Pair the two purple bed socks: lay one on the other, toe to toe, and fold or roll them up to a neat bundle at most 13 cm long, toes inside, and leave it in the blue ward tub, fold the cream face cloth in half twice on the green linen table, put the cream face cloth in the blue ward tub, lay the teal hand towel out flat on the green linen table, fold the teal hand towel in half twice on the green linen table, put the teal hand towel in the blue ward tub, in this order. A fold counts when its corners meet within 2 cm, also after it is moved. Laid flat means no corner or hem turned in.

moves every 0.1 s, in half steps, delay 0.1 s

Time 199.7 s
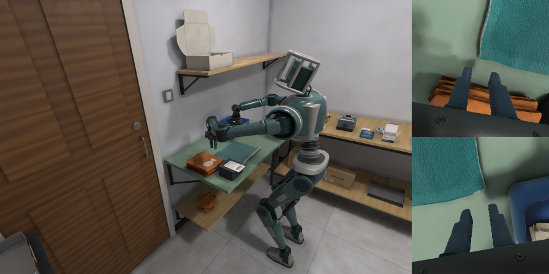C525 R552686634500600499424501564024e626622646 L504686579500600500577500436024e518623506

R503500496500504500528 L503500501500502500528
R518500479500526500500 L518498513500514500500
R534498458500548500500 L534496524500526500500
R541498450500558500500 L544496530500532500500
R541498450500558500500 L544496530500532500500
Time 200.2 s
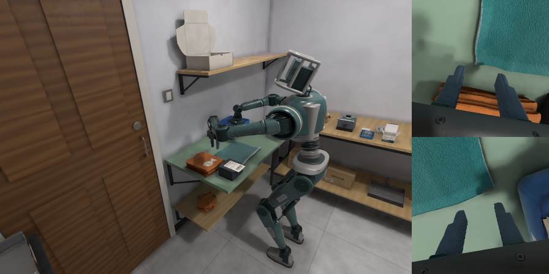C525 R556686629500600500437500578043e629623648 L508686582500600500570500428047e518623508

R541496450500558500500 L543496529500532500500
R541496450500560500500 L544494530500532500500e507492528
R541498450500560500500 L544494530500532500500
R541498450498560501500e515504506 L543496529500532500500
R541498450498560501500 L543496529500532500500
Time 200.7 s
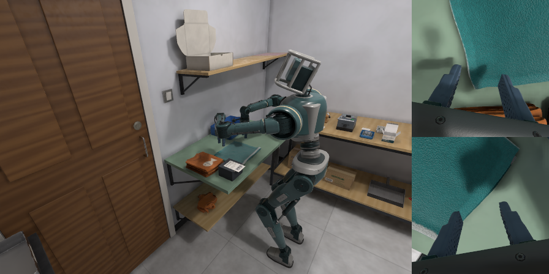C525 R568685616500600500488500599052e634625650 L521685590500600500544500410052e520623515

R541496450500558500500 L543494531500532500500
R543496449500558500500 L543496531500532500500
R543498449498560501500 L544496530500532500500
R541498450498560501500 L544496530500532500500
R537498455498556501500 L540496526499528498500
